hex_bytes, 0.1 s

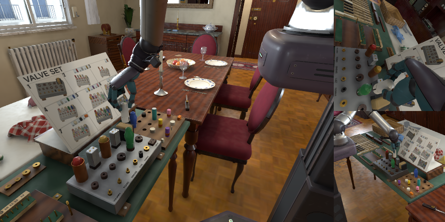R -146 313 593, -1 100 0, -90 0 -45, 21, tips 15 29 124, 24 64 125, 6 65 125, -10 43 56, -22 42 51. Base. Camera 558, 1 49 87, 100 -2 0

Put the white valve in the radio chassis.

89D8748A0800800800F0E7FF7EF80D80280780C800800800800800800800800800800800800
